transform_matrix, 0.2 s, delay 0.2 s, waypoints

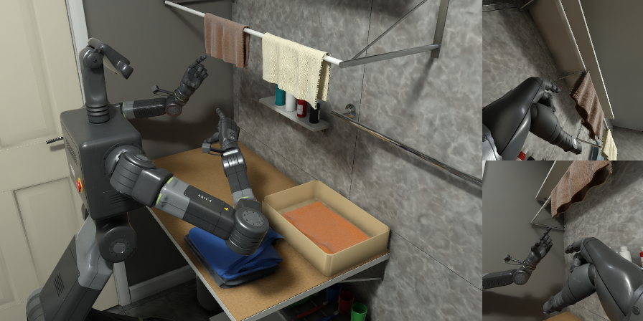R 385 56 1164, -5 97 -24, 54 23 81, 71, tips 15 -12 123, 15 106 124, 6 43 74, -10 40 67, -21 39 60. L 433 251 1303, 4 -90 43, -59 -37 -72, 72, tips 15 13 123, 15 -105 123, 6 -43 74, -10 -40 66, -21 -39 60. Base. Camera -264 -1283 1806, 44 77 -46, 87 -50 -1
right matrix: -0.839 0.542 -0.050 0.385 0.090 0.229 0.969 0.056 0.537 0.808 -0.241 1.164; gripper: 0.071; thumb: 0.015 -0.012 0.123; index: 0.015 0.106 0.124; middle: 0.006 0.043 0.074; ring: -0.010 0.040 0.067; little: -0.021 0.039 0.060
left matrix: -0.807 -0.589 0.038 0.433 0.227 -0.370 -0.901 0.251 0.545 -0.719 0.432 1.303; gripper: 0.072; thumb: 0.015 0.013 0.123; index: 0.015 -0.105 0.123; middle: 0.006 -0.043 0.074; ring: -0.010 -0.040 0.066; little: -0.021 -0.039 0.060
base: 0.000 0.000 0.000

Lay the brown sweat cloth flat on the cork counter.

right matrix: -0.841 0.540 -0.025 0.391 -0.131 -0.159 0.979 0.006 0.524 0.827 0.205 1.254; ring: -0.010 0.040 0.066
left matrix: -0.807 -0.589 0.038 0.433 0.228 -0.370 -0.901 0.251 0.544 -0.719 0.433 1.303; thumb: 0.015 0.012 0.123; ring: -0.010 -0.040 0.067
